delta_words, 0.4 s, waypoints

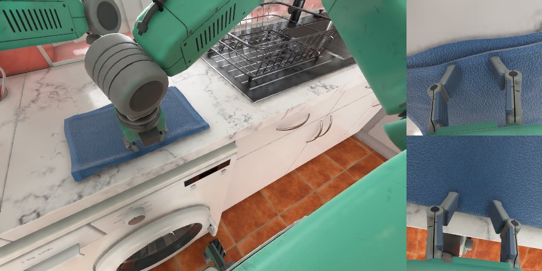R -129 324 263, -17 94 30, 86 0 50, 47. L -216 328 414, 0 100 -1, 86 0 50, 46. Base. Camera 1259, 0 76 65, 100 0 0

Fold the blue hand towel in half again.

R down 9 L down 8 tipaway 0
